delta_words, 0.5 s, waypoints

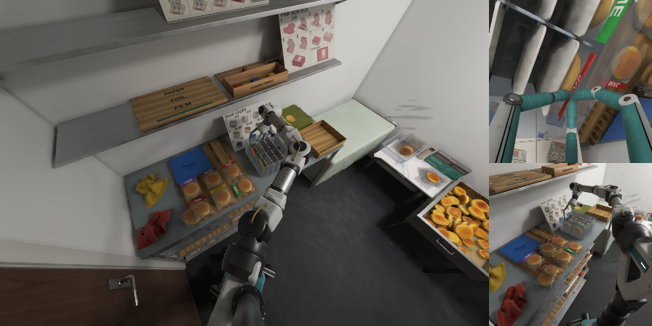R 57 921 762, -41 90 -15, -84 -44 -31, 5, tips 0 -7 200, 7 6 199, -8 6 199. Base. Head -68 56. Camera 1054, 0 84 55, 100 0 0

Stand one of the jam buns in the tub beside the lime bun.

R right 3 up 15 away 1 open 15t500491500i507502501m494502501 B500500500 E501500
